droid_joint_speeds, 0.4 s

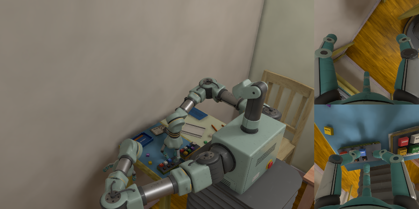R joints 91 9 -105 109 -122 90 30, 393 28 55, 1 1 -100, -72 -70 -2, 36, tips 0 -26 147, 23 13 147, -23 13 147. L joints 70 73 -74 131 -149 107 -87, 419 369 105, 30 12 -95, -32 -92 -21, 142, tips 0 82 147, 71 -41 147, -71 -41 147. Torso joints 344. Base. Camera -406 955 1211, 58 -59 -56, -70 -72 2

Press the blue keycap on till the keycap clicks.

[-0.04, 0.01, -0.04, 0.05, -0.05, -0.01, 0.05, 0.75, 0.000, 0.000, 0.000, 0.000, 0.000, 0.000, 0.000, 0.000, 0.000, 0.00, 0.00, 0.00, 0.00, 0.00, 0.00, 0.00, 0.00, 0.000, 0.000, 0.000, 0.000, 0.000, 0.000, 0.000, 0.000, 0.000, 0.000, 0.000, 0.000, 0.000]
